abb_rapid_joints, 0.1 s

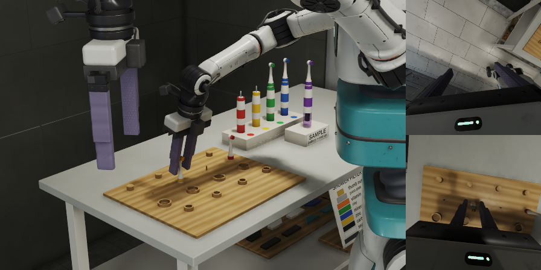R joints 65 41 -88 89 -125 74 -92, 527 -258 52, 21 -14 -97, -56 -83 0, 35. L joints -33 129 32 83 123 -87 13, 471 422 392, 0 0 -100, 0 -100 0, 128. Torso joints 389. Base. Camera 178 1340 769, 16 -92 -36, -99 -17 -2
T_ROB_R: MoveAbsJ [64.5,41.1,-88.2,89.0,-124.7,74.0,-91.5], vmax, fine, tool0;
T_ROB_R: g_MoveTo 35.2;
T_ROB_L: MoveAbsJ [-32.8,129.1,31.8,82.8,122.8,-87.2,13.5], vmax, fine, tool0;
T_ROB_L: g_MoveTo 128.0;
Set_torso [389.1];
Set_base [0.0,0.0,0.0];

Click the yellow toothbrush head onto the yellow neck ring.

T_ROB_R: MoveAbsJ [62.6,39.9,-89.0,86.4,-126.2,71.3,-91.5], vmax, fine, tool0;
Set_base [-0.2,0.0,0.0];
